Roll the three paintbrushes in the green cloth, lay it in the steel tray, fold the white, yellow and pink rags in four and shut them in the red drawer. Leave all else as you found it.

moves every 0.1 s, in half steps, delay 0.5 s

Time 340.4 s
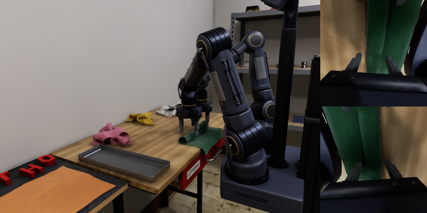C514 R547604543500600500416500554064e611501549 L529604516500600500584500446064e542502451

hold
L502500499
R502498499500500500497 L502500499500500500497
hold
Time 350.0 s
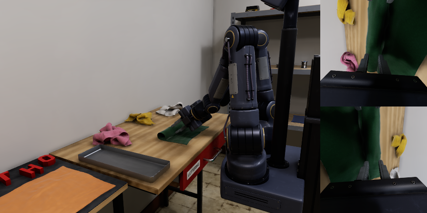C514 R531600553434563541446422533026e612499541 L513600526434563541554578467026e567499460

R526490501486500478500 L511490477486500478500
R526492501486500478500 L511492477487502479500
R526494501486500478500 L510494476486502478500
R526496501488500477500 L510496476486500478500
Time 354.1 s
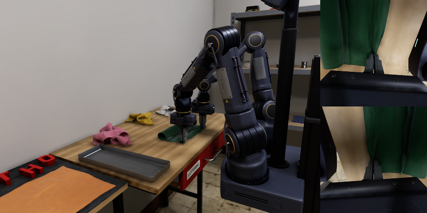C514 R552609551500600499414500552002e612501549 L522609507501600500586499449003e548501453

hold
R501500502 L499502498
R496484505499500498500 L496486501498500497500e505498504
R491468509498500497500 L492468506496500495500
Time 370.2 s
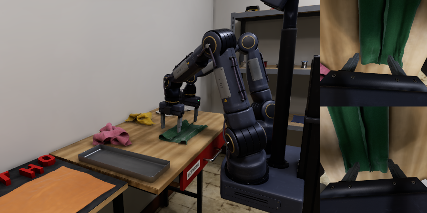C514 R532599559495600504415494553083e603502548 L508599521495600503585506447083e548502461

hold
hold
hold
R503498500
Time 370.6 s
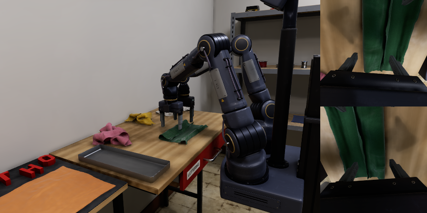C514 R526599555500600500415500553084e595504546 L509599528501600500584499446085e546505469

hold
L502498499
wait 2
R500508500 L502508499
R500518500 L502518499
R502522499 L500522500
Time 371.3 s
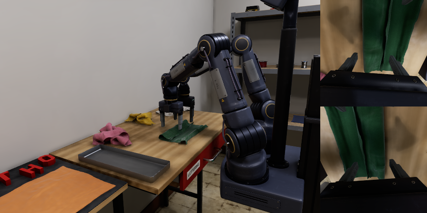C514 R527599555500600500415500553084e596504546 L509599528500600500584500446085e546504469

R502522499 L500520500
R502520499 L502520499
R502520499 L502520499
R500520500 L502520499
R500518500500500500497 L500518500501500502497
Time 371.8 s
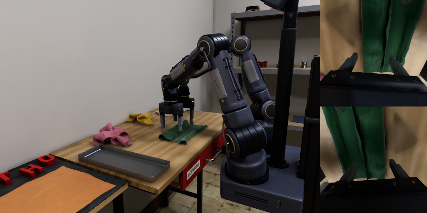C514 R526602555500600500415500553084e594504546 L509602528500600500584500446085e545505470

R500510500 L498510501
R497502502 L497502502
R494500502500500500497 L495498504
R494500502 L494498502500500500497
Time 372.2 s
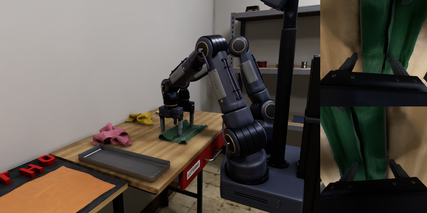C514 R526606555500600500415500553084e592505546 L509606528500600500584499446085e544506472

R495498504500500500497 L494500502
R495498504 L495500504500500500497
R495498504500500500497 L497498502
R497498502 L496498501500500500497
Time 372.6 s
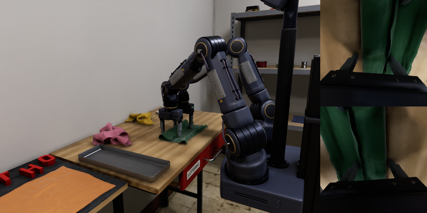C514 R526608556500600500415500553078e590506547 L508608529500600500584500446082e544507473

R498498501500500500497
L500498500500500500497
R502498499501500502497
L502498499500500500497
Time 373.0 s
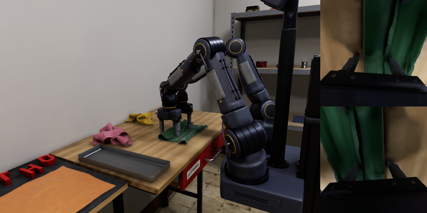C514 R524609557500600500415500553072e589506547 L507609529500600500584500446076e543507474

R502500499500500500497
L502500499500500500497
R502498499500500500497
L502498499500500500497
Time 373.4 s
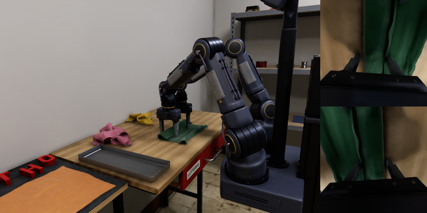C514 R524608557500600500415500553066e589507547 L506608530500600500584500446070e542508474

R502498499500500500497
L500498500500500500497
R500500500500500500497
L502500499500500500497
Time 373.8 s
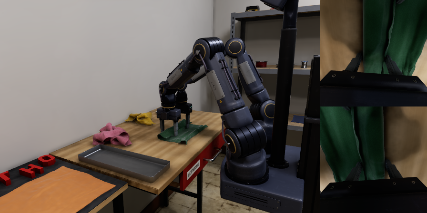C514 R524609557500600500415500553060e589507547 L506609530500600500584500446064e542508474

R500498497500500500497
L502498499501500502497
R502498499500500500497
L502498499500500500497
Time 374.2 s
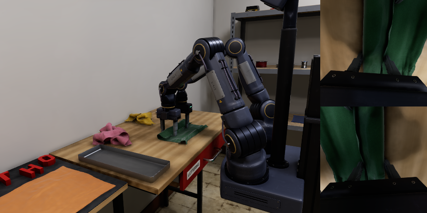C514 R524608557500600500415500553054e589507547 L506608530500600500584500446058e542508474

R502500499500500500497
L502500499500500500497
R502498499500500500497
L502498499500500500497
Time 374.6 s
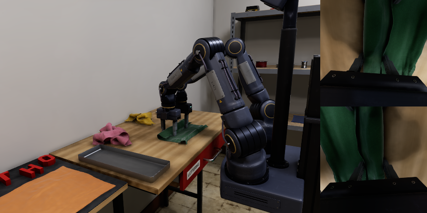C514 R524608557500600500415500553048e588507547 L506608530500600500584500446052e542508474

R502498499501500502497
L500498500500500500497
R502500499500500500497
L502500499500500500497
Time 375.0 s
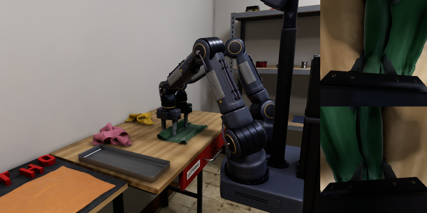C514 R524609557500600500415500553042e588507547 L506609530500600500584500446046e542508474

R502498499500500500497
L502500499500500500497
hold
hold
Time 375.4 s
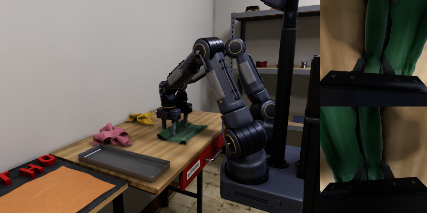C514 R524608557500600500415500553037e589507547 L506608530500600500584500446040e542508474

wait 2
Le479504485
Le461506474
Le458508473
Le460510475
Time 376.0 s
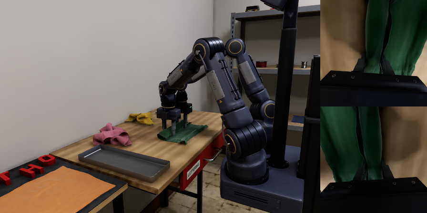C514 R524608557500600500416500554037e589507547 L506608530500600500584500446038e542508474

Le461510477
Le461512477
Le462514478
Le462518478
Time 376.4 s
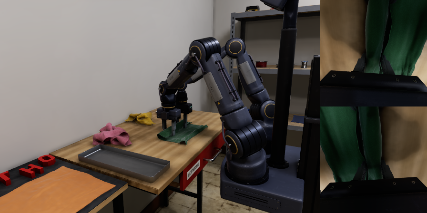C514 R524608557500600500416500554037e589507547 L506608530500600500584500446038e538508472

Le460520479
Le464518482
Re490500480
Re488500467
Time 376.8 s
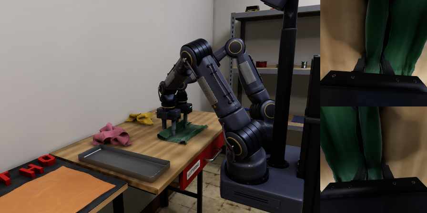C514 R524608557500600500416500554037e589507547 L506608530500600500584500446038e530510466

R502500499e488500464
Re487500465
R500498500502500503500 L502498499502500503500
R500494500507500510500e512492479 L502496499508500511500
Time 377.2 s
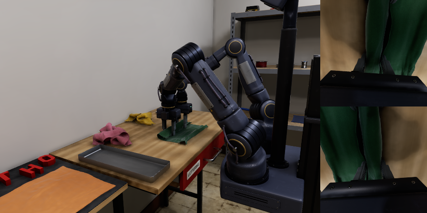C514 R524608557500600500416500554037e589507547 L506608530500600500584500447038e522514462

R502492499512500516500 L501492502512500516500
R502490499511500519500 L500490500511500519500
R498490501511500519500 L500490500511500519500
R498492501511500519500 L501492502513500518500
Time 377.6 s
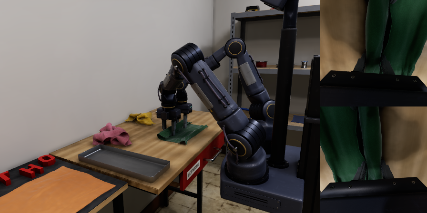C514 R523608557499600500416499554037e587506539 L506608530499600501585501447038e522514461

R498492501513500521500 L498492501513500521500
R500492503516500525500 L498490501516500525500
R498490501518500529500 L498490501518500529500
R500490500520500530500 L499490498518500531500
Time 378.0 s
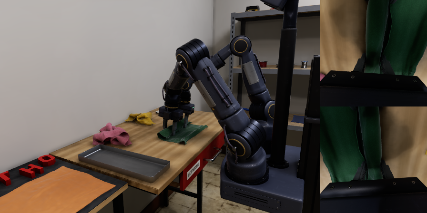C514 R523607557488599507416486553037e592504536 L506607530488599508584514447038e526511459

R498492501520502530500 L497490500518500531500
R498492501520502530500 L498490501520500530500
R498492501520500530500 L498492501520500530500
R498492501520500530500 L497492500520500530500
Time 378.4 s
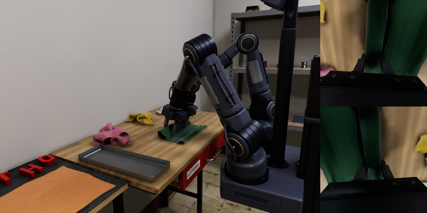C514 R523606558471594518421466550037e598501532 L506605530471594519580534450038e531507455

R498492501518500529500 L498492501518500529500
R498492501517500527500 L498492501517498527500
R498492504517502527500 L498492501517498527500
R498492501517502527500 L498492501517500527500
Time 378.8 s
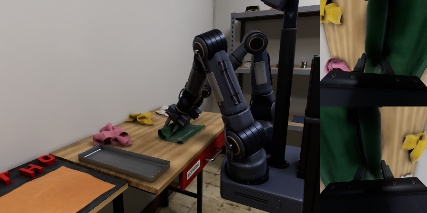C514 R522604558451581531431442544037e602501521 L505604530451581531569558456038e539504454

R498492501517500527500 L498492501517500527500
R500492503517500527500 L498494501517500527500
R500494503516500525500e466568433 L498494501516500525500
R501496502516500525500 L500494500516500525500
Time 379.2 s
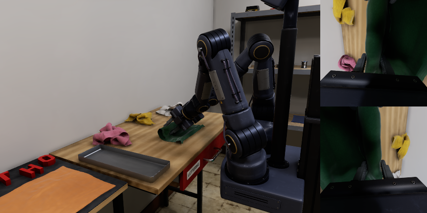C514 R522603558435565541445424535037e600506501 L504603531436565541555576466038e543503458

R501496502516500525500 L501494502516500525500
R500494500516500525500 L501494502513500521500
R500496500513500521500
R500498500507500512500
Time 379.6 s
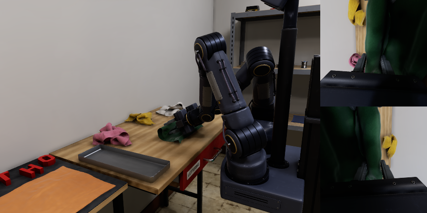C514 R521601558424545548462411524037e593520482 L504601531425545548538589476038e542505466

R503500500502500503497 L500498500500500500497
L500500500
hold
hold
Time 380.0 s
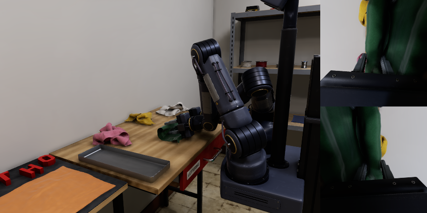C514 R521600559418522552481403512034e585541467 L504600531419527552523596486035e541510479

L503498500500500500497
R500502500500500500497
L503498500500500500497
R502500499501500502497
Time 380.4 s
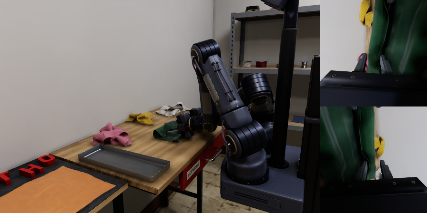C514 R521600559417521552482402511034e584542467 L503600531419527552523596486032e540510479

L500498500500500500497
R500500500501500502497
L502500499500500500497
R502502499500500500497
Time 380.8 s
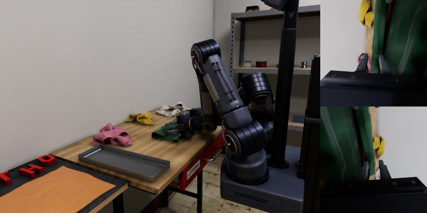C514 R521600559417522552482402512028e585542467 L503600531419527552523596486026e540510479

L503498500500500500497
R501502502500500500497
L503498500501500502497
R502500499501500502497
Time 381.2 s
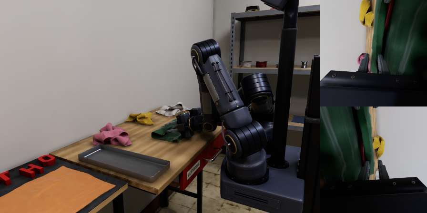C514 R521600559417521552482402511022e585542466 L503600531419528552524596486020e540510479

R503498500500500500500 L502498499500500500497
R501500502500500500497
L500498500500500500497
R502500499500500500497
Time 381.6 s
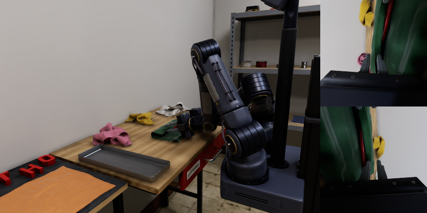C514 R521600559417521552482402511016e585542467 L503600531419528552524596486014e540510479

L503500500500500500497
R502498499500500500497
L503498500
hold
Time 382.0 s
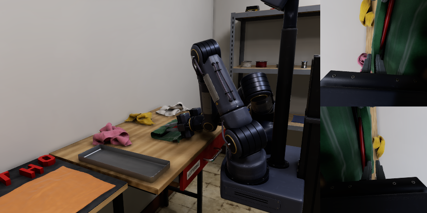C514 R521600559417521552482402511010e584541467 L503600531419527552523596486006e540510479

hold
hold
R495484506500498500500 L499484496495498494500
R488470511499498498500 L497468492491496487500
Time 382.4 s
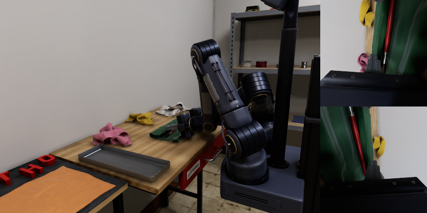C514 R521600559418522552481402512000e585541467 L503600531419527552524596486000e540510479

R485466513498498497500 L497464490489496485500
R484470519498498497508 L496468488488498484506
R482472523495498494500 L491472484486498481500
R482472526492500486511 L487474479486498478508
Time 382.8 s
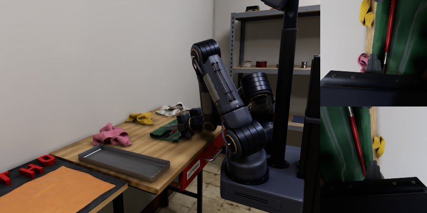C514 R521600559417522552481402512000e585541467 L503600531419528552524596485000e540510479

R482472530491500484500 L486474478485500476500
R482474536491500484505 L484474475485500476503
R479476540491500484500 L480474473485500476500
R480476544489500485506 L479478471485500476503
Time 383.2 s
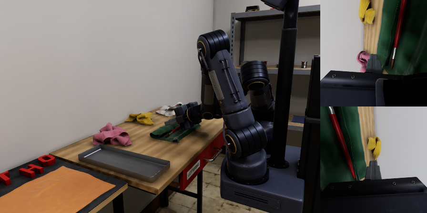C514 R516592563417526550478404514002e586528477 L501592528423544546538590477002e544502457

R480478547489500485500 L480480473485500476500
R480480547492500486500 L481484474484500475503
R490486530496500491500 L486490478484502475500
R499494508 L489492481485502476500
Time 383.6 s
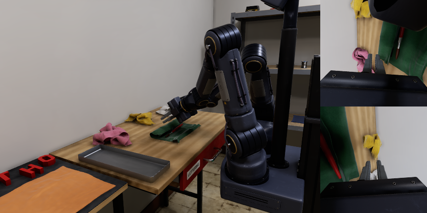C514 R512588570421538548467408519016e590517488 L498588524431560541551580469008e547501444

L489496485484500475500
L492500489483500473503
L493500490483500473500
L493500490484500472500
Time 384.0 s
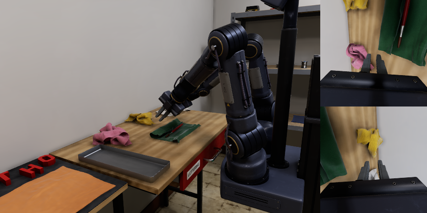C514 R507583580426550545457413526022e595505512 L493584518446577532566563460014e548501434

L492500493484500472500
L492500493483500473503
L494502495483500473500
L495504496483500473500
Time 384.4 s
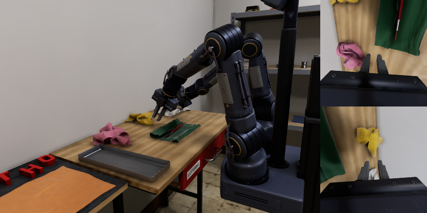C514 R507583580426550545457413526022e595504512 L491583515460589523576546454017e546502435

L496504498483500473500
L497504500486500473500
L497502500491500484500
L500500500496500495503
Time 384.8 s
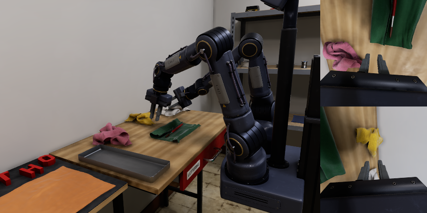C514 R507583580426550545457413526022e595504512 L489583514480597512583523450020e540503442

hold
hold
L502498499
L502498499500500500503
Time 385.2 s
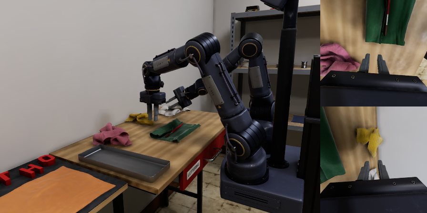C514 R507583580426550545457413526022e595504512 L487584514500600501586501448020e532506450

L502498499500500500503
hold
hold
hold
hold
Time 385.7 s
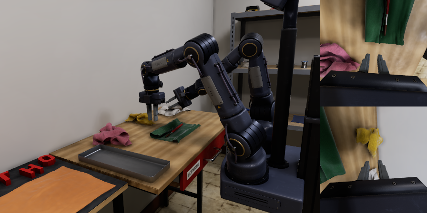C514 R507583580426550545457413526022e595504512 L487584514500600500586500448020e531507451

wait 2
R500502500499500498500
R497510502496502495500
R494518502494504492500
R492526503491504491500
R490530503489506488500
R488532501487506485500
R487534499485506483500
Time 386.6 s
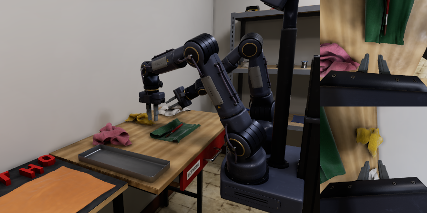C514 R507584580426551545456414526022e595504513 L487584513500600500586500448023e531507451

R487532499483508483500
R488526497480508483500
R490520493479506481500
R489512488480504483500
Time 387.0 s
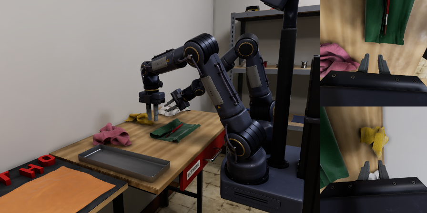C514 R504590581433560544451420534022e592504520 L487584513500600500586500448023e531507451

R489504481479500485500
R487496475479496488500e507506564
R491488477480494490500e511508566
R508484484483494483500e514508564
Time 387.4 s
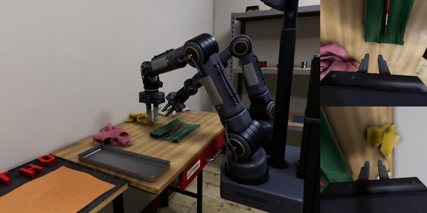C514 R501597580444574538443433547022e590504534 L487584513500600500586500448023e531507451

R534486492484494472500e514508554
R553486501487494465500e514508547
R560486504488492464500e514510539
R560482504488492467500e512508533
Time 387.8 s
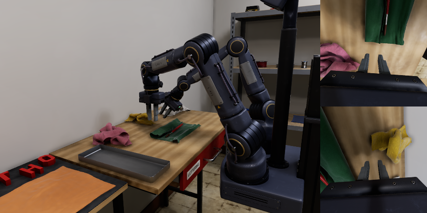C514 R499598577452583527437445555022e590505544 L487584513500600500586500448023e531507451

R556476502489492471500e511506529
R553474501488492474500e512506526
R548476502491494477500e511508522
R540478501493494483500e507506517
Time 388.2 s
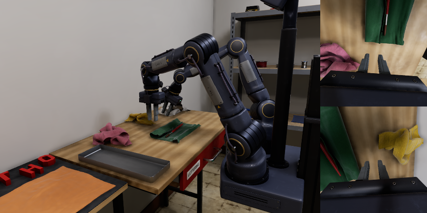C514 R504595575468593515426465558022e594507556 L487584513500600500586500448023e531507451

R532480499493494488500e507504512
R522484499496496491500e503502510
R513492501498498494500
R507496500
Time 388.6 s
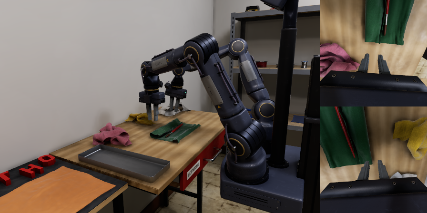C514 R516590576489599505417488555022e597508562 L487584513500600500586500448023e531507451

hold
hold
hold
R507518490 L515518507
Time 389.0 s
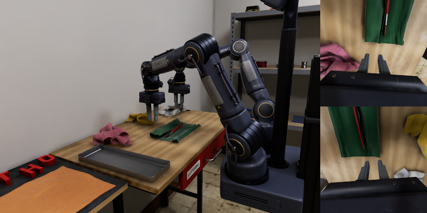C514 R523585576499600500414499552022e599509565 L487584514500600500586500448023e531507451

R514534482 L528538512
R516538481 L531544512
R514536485 L527540510
R511538487 L523540508
R507536492497502500500 L516536505501500502500
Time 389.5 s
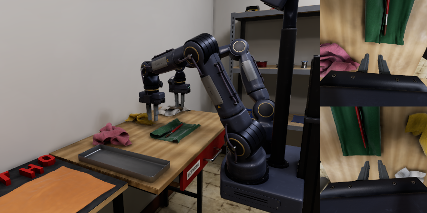C514 R524585576500600500414500552022e599509565 L487584513500600500586500448023e531507451

R504534495 L508536504
R503534498500500500500 L504534502
R502534499 L502534499
R502532499 L502530499
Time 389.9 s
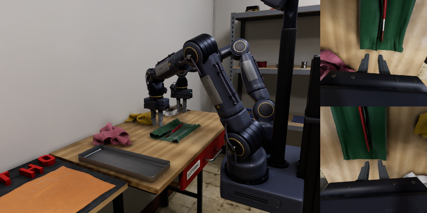C514 R526593573500600500414500552022e600509565 L493593516500600500586500448023e531507453

R502526499 L502524499
R502516499 L502516499
R502506499 L502508499
hold
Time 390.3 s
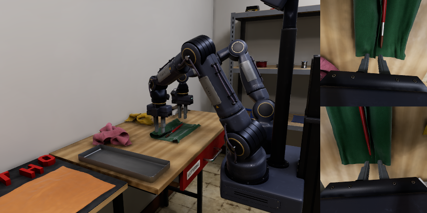C514 R527602572500600500415501552022e597510566 L495602517500600500586500448023e529508456

hold
R502498499500500500494 L502498499500500500494
hold
hold
